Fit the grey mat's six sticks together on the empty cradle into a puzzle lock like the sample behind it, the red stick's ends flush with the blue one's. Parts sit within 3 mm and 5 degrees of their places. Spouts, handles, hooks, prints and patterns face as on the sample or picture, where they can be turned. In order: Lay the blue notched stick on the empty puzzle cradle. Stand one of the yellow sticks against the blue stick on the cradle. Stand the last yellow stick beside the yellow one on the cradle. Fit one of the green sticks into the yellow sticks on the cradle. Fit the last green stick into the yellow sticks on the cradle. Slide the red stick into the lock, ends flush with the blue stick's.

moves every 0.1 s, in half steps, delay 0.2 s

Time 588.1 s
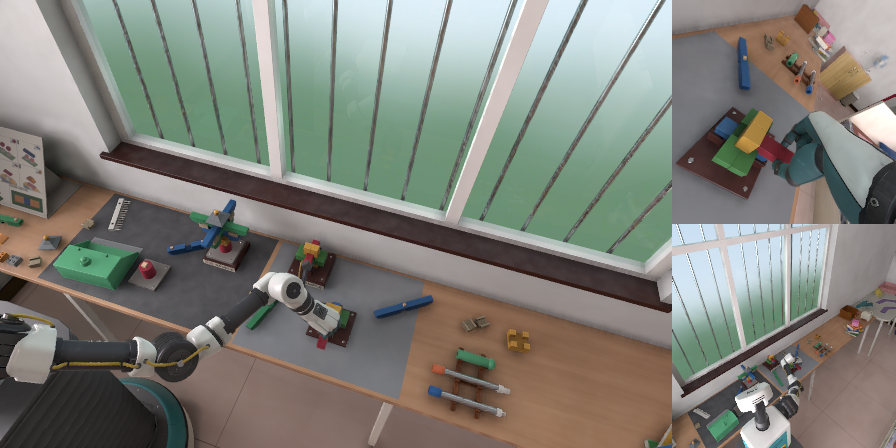C550 R502787390502600498596498471009t515531624i515565625m506545562r490543556l478542551e411741349

hold
R497496498
hold
hold
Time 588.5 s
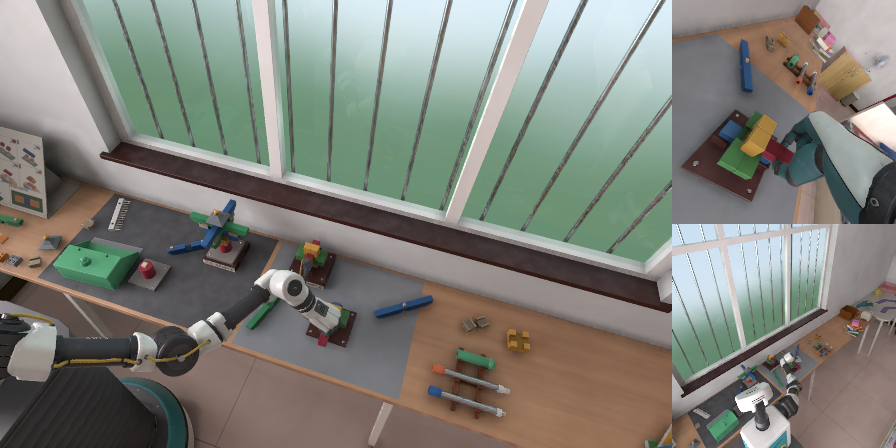C550 R502787391502600498596498471009t515531624i515565625m506545562r490543556l478542551e411741352

hold
hold
hold
R495496497
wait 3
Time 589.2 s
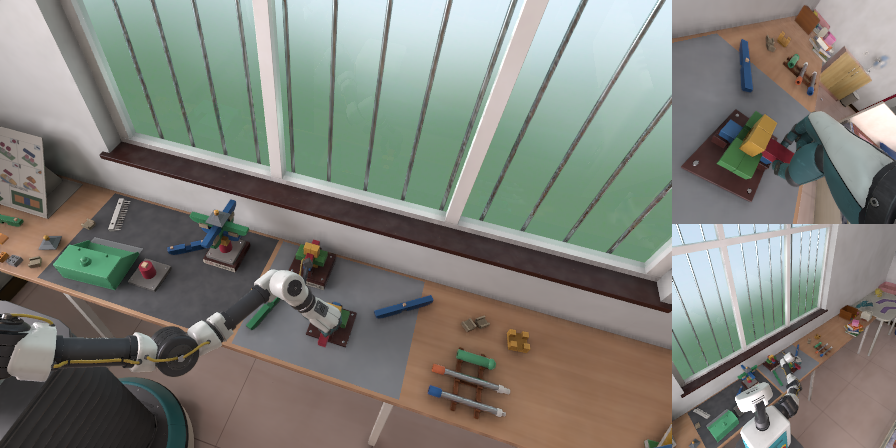C550 R502787391502600498596498471009t515531624i515565625m506545562r490543556l478542551e411741352

Rt500508498i501492498
Rt500503499i500497499
Rt500499500i500501500
Rt500497500i500503500
Rt500495500i500505500
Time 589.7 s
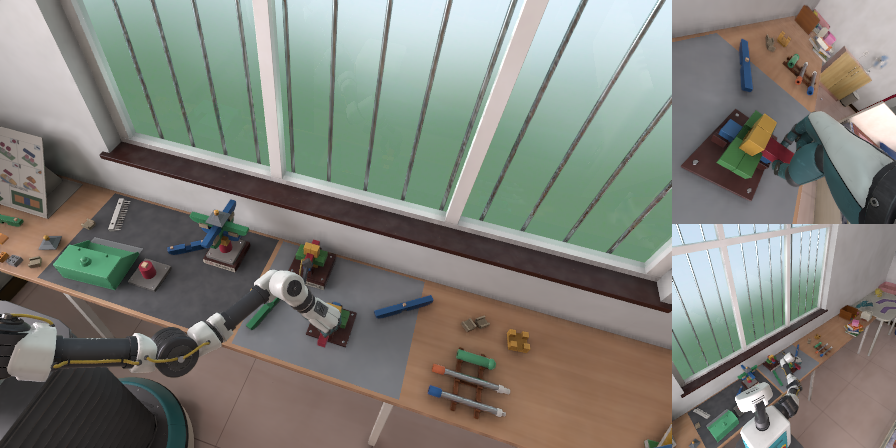C550 R502787391502600498596498471010t515530624i515565625m506545562r490543556l478542551e411741352

Rt500492500i500506500m500499505r500498503l501498503
Rt500494500i500504500m500498507r500497504l501497504
Ri500501500m500499508r500499505l500498504
R497496496m500499507r500499503
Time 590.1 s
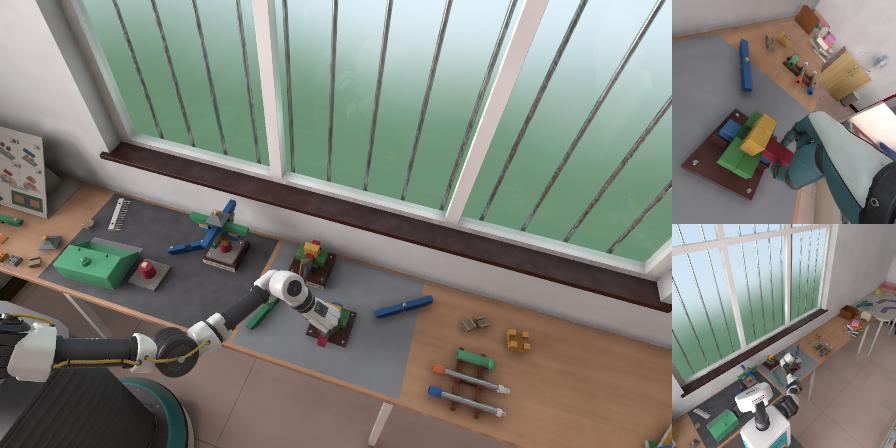C550 R502787391502600498596498471019t515524624i515571625m506545565r490542557l478541552e411741352

R493496487m500500505l500500502
R488494473m500500502r500500502
R484494459m500500502r500500502l501500502
R484494455r500500502
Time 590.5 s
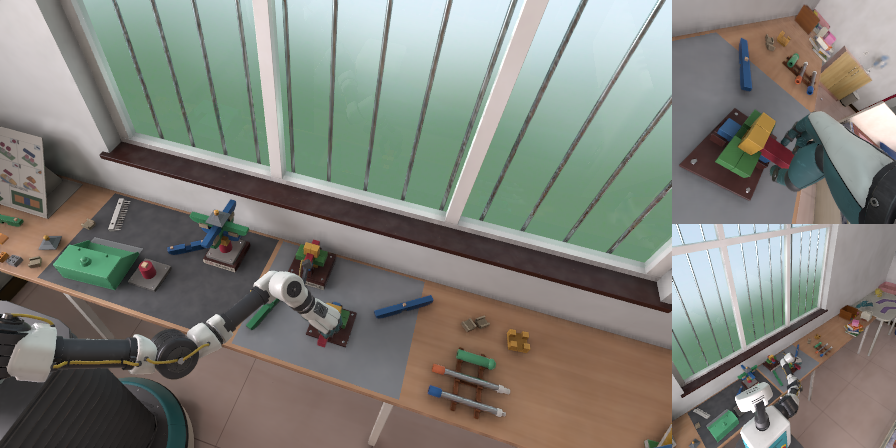C550 R502787390502600498596498471020t515522624i515571625m506543573r490540561l478540556e411741351

R485496457r500500502l500500502
R486496467r500500502l500500502
R490496481r500500502
Rr500500502
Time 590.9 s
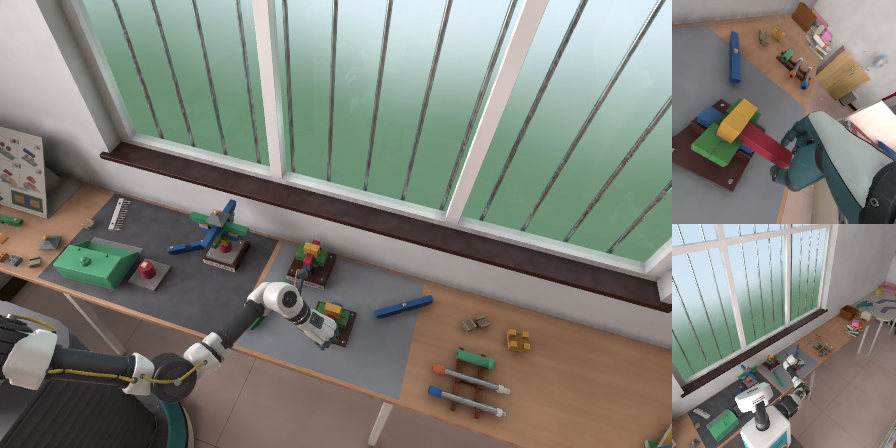C550 R499787382502600498596497471020t515522624i515571625m506543574r490541564l478540558e412743338

hold
hold
hold
Rt500504500i500496500
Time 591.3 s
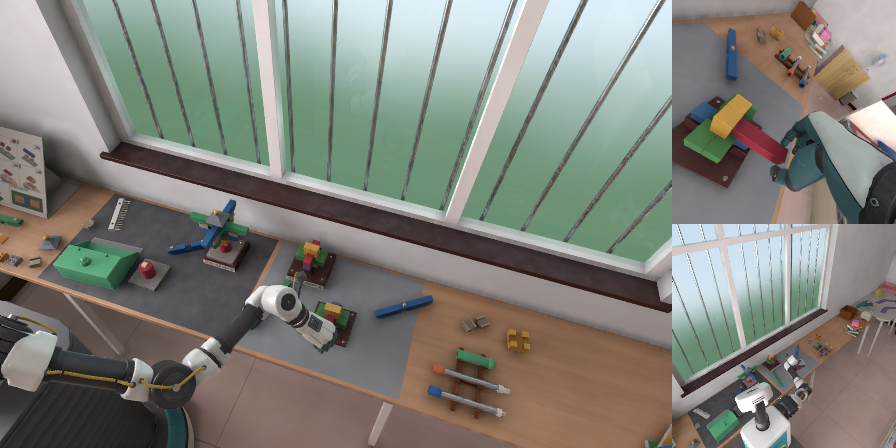C550 R499787380502600498596498471020t515522624i515571625m506543574r490541566l478540559e413742334

hold
Rt500504500i500496500
Rt500504500i500496500
Ri500496500
Rt500503500i500495500
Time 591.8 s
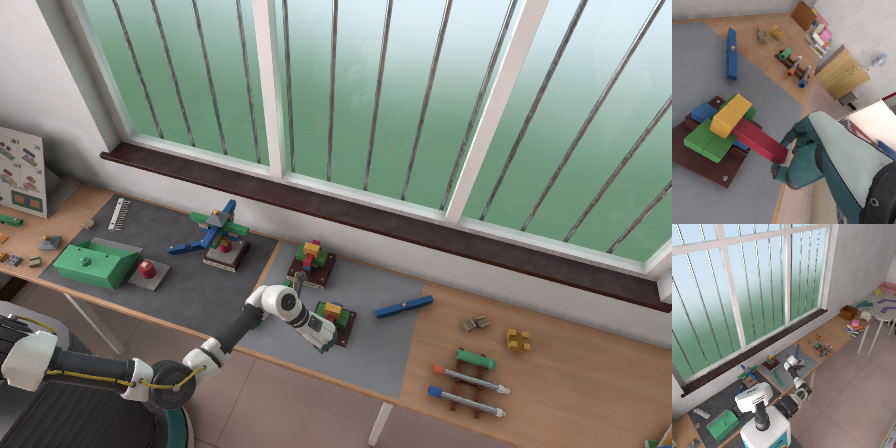C550 R499787380502600498596498471015t515526624i515568625m506543574r490541566l478540559e413742334

Rt500503500i500495500
Rt499500500i500499500
Rt500505499i500495499m500501499r500500499
Rt501510497i502491497m500500497r500500497l501500498
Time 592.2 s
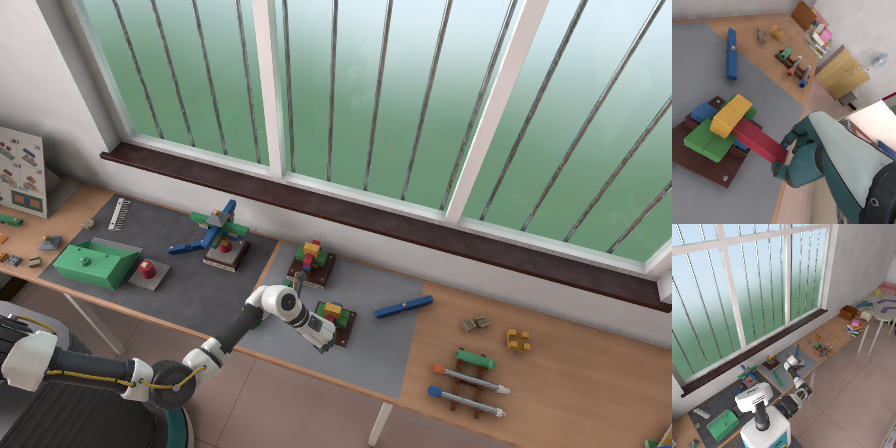C550 R499787380502600498596498471010t515528624i515564626m506543574r490541566l478540559e413742334

Rt501513497i502488496
Rt501512497m500500497r500500497l501501497
R497496498t501513497i502487496m500500497r500500497
Rm500500497l500500498
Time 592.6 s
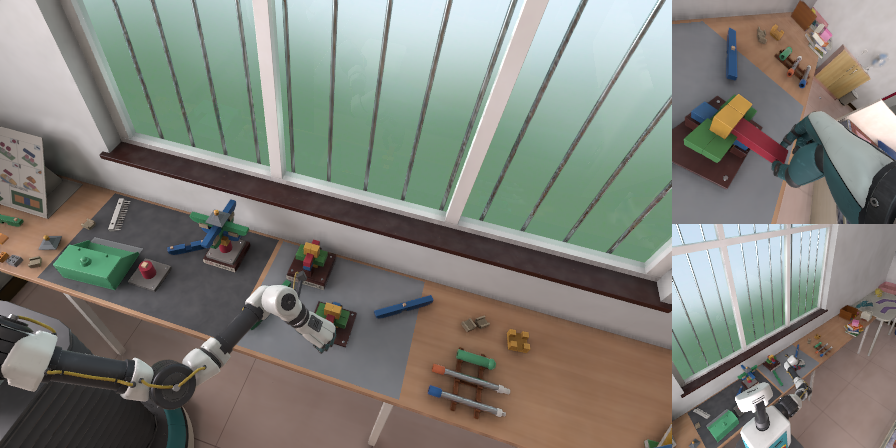C550 R499787380502600498596498471009t515529624i516563625m507543572r490540563l479540557e413742334

Rm500500497r500500497l500500498
Ri501487496m500500497l500500498
R500496504t501519494i502481494m500500497r500500497l500501498
R502496513t502522493i503478492m500500497l500501498
R505496524t502523492m500500497r500501498l500501498
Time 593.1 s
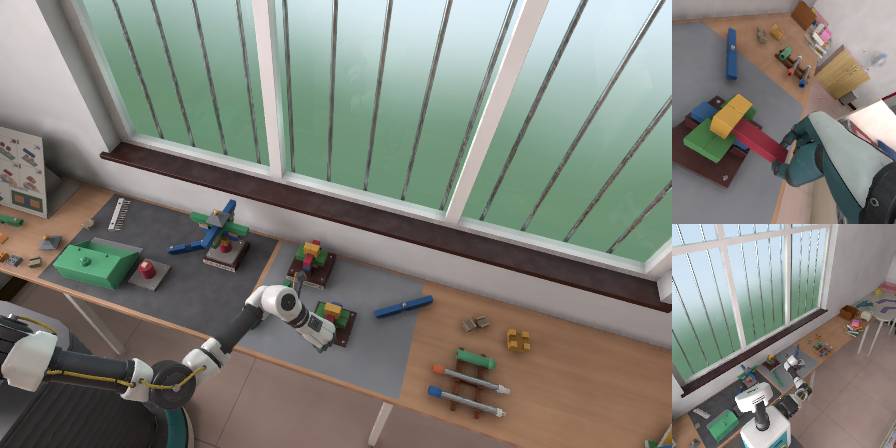C550 R499787380502600498596498471009t516530624i516563625m507544568r490540560l479540554e413742334

R507496529i504478491r500501498l500501498
R506496531m500501498
R507496529
R507496529r499501499
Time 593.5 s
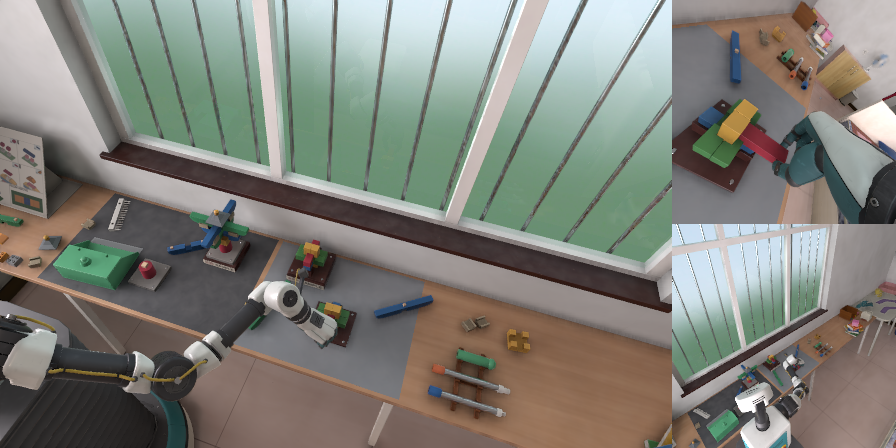C550 R500787384502600498596498471008t515530624i515563625m507544564r490541557l478542552e412743340

R507496529
R505498528
R506498526
R503498520
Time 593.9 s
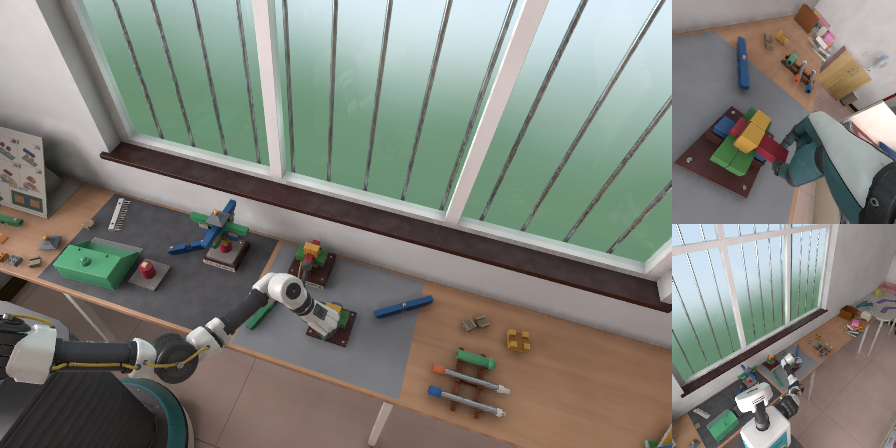C550 R502787390501600498596498471008t515530624i515563625m507545563r490542556l478542551e411741350

R500496512
hold
hold
hold
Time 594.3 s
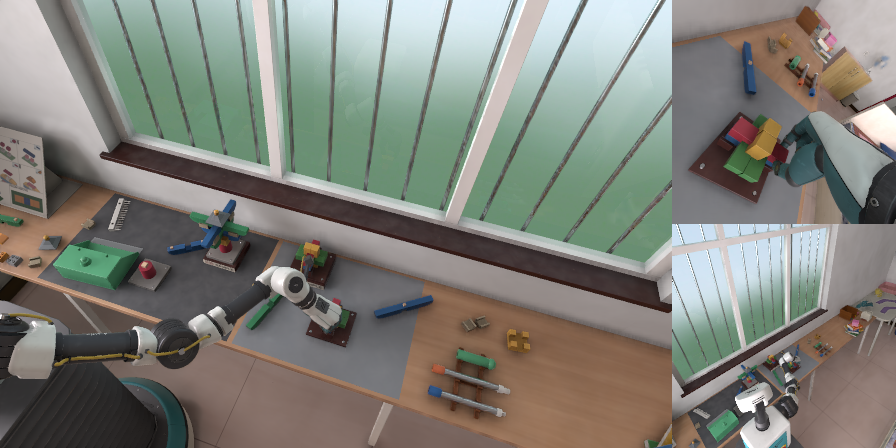C550 R503787394502600498596498471008t515530624i515563625m507545563r490542556l478542551e410739356

Rt502512497i502488497
Rt499500500i500499500
Rt500498500i500502500
R497498498t500496500i500504500
Rt500494500i500506500m500500502r500499502l500499501
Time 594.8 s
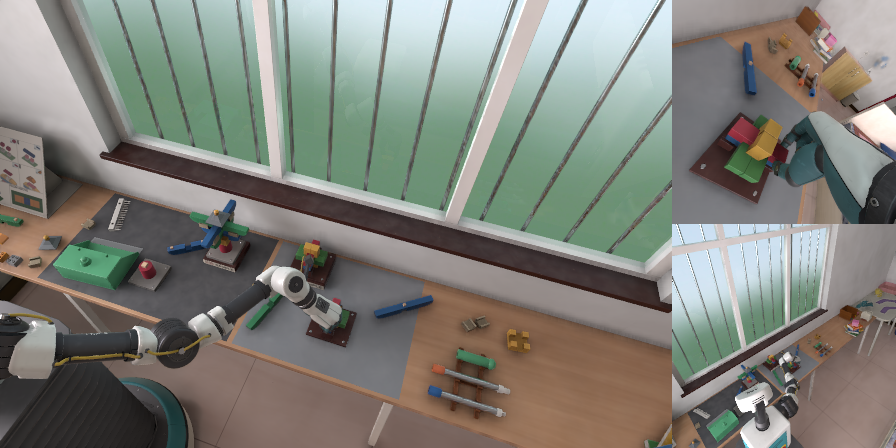C550 R503787394502600498596498471010t514529624i515564626m507545563r490542556l478542551e410739357

Rt500494500i500506500m500499505r501497503l501498505
Rt501496500i500504500m500500506r500499506l500499503
Ri500501500m500500506l501499506
Rm499500506r500500503l500499504
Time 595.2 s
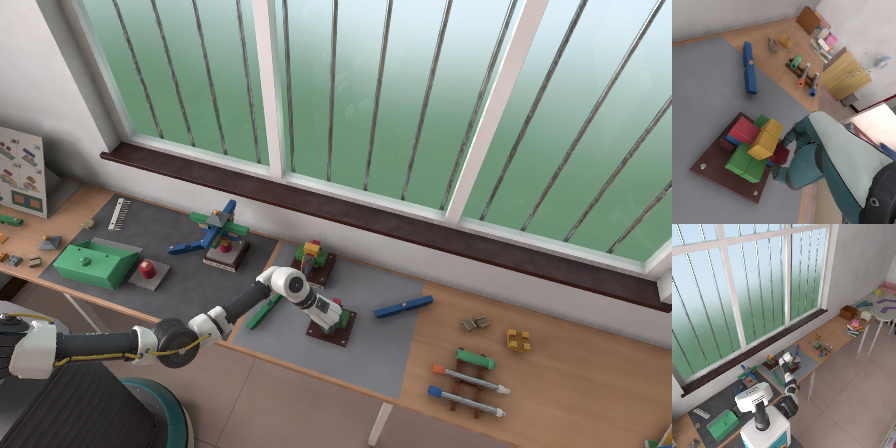C550 R503788394502600498596498471018t514524624i515570626m507544565r490541558l478541552e410739356

Rr500500502
R497486498r500500502l500499502
R497468498m500500502r500500502
R497448498t500489500i500511500r500500502l501500501
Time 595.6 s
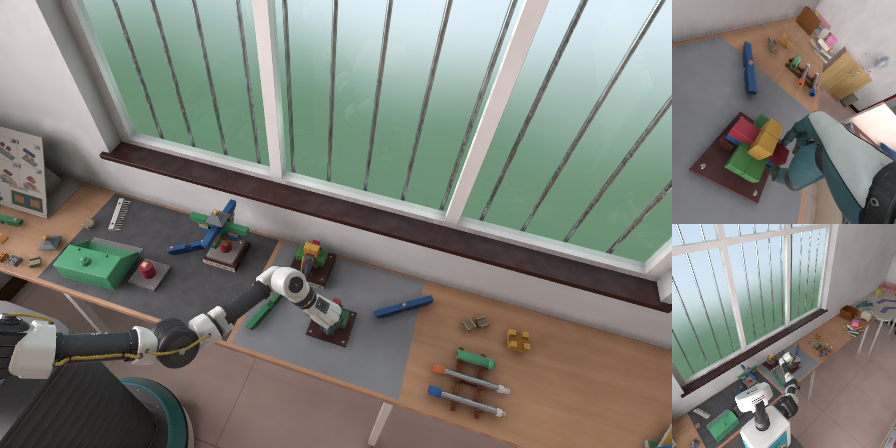C550 R503787394502600498596498471020t515522624i515571626m506544573r490540563l478539558e410739356

R497430498t500477500i500523500r500500502
R497418498t500474500i500526500
R497410498
R497418498
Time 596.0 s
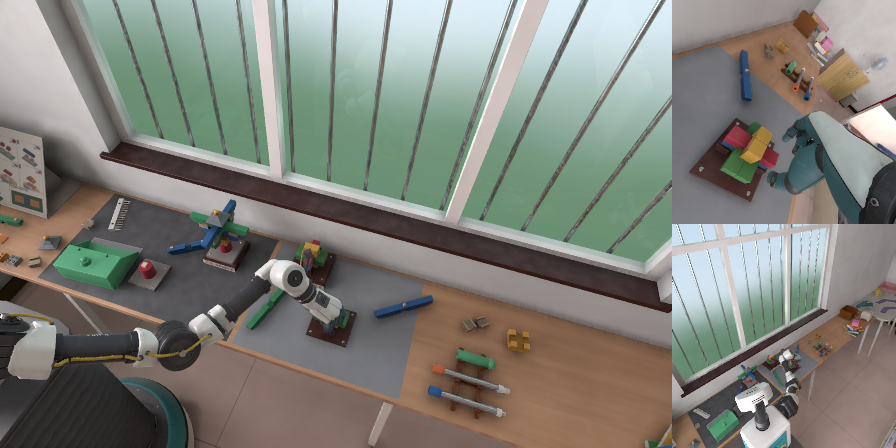C550 R503778394502600498596498471042t515508625i515587626m506544574r490540565l479539559e412738354

R497434498t500497500
R497456498
R498476499
hold
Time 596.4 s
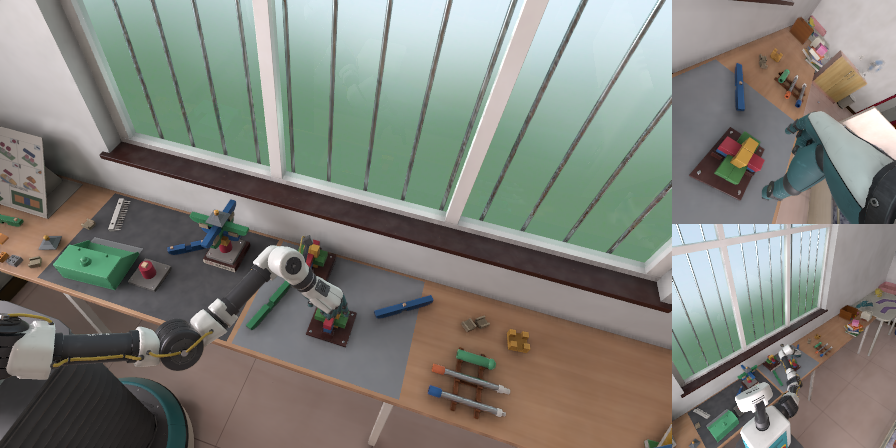C550 R503765394502600498596498471062t515495624i515599626m506544574r490540566l479539559e415734354

hold
hold
hold
hold
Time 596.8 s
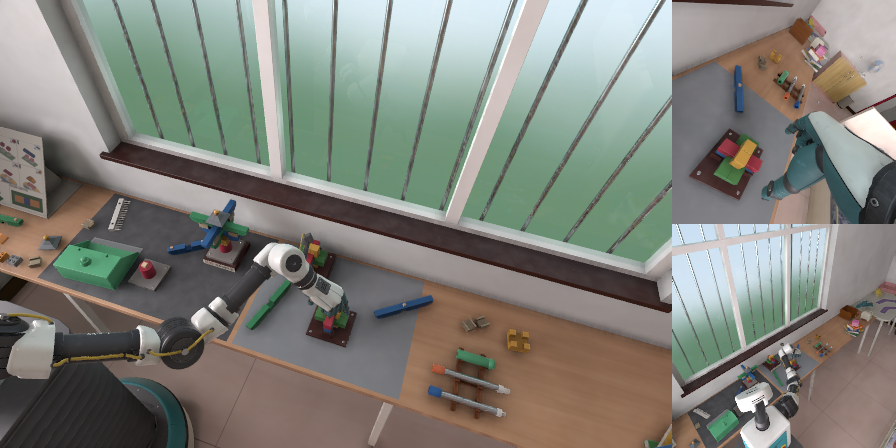C550 R503762394502600498596498471062t515494625i515599626m506544574r490540566l479539559e415733354

hold
hold
hold
hold
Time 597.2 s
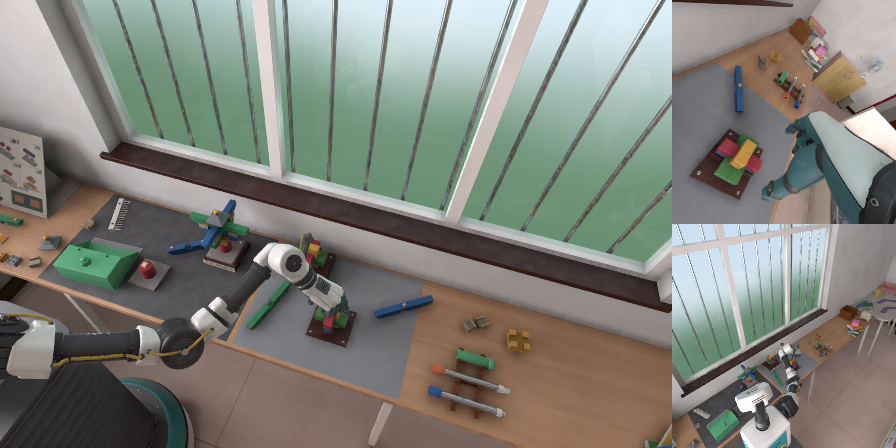C550 R503762394502600498596498471062t515494625i515599626m506544574r490540566l479539559e415733354

hold
hold
hold
hold
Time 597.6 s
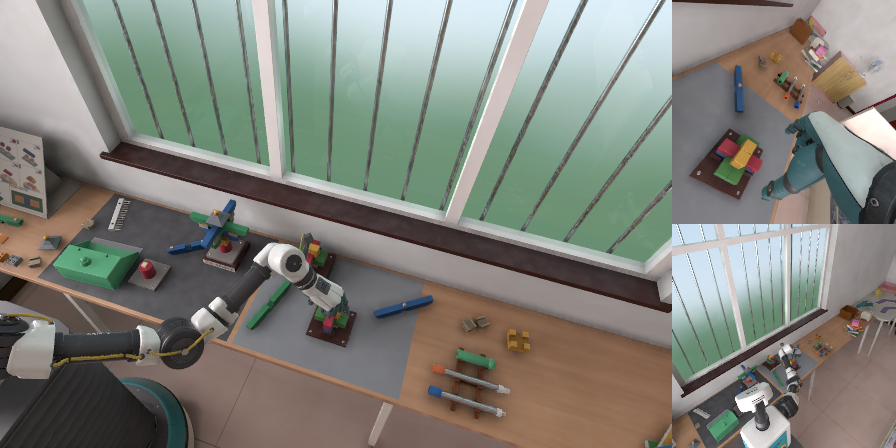C550 R503762394502600498596498471062t515494625i515599626m506544574r490540566l479539559e415733354

done
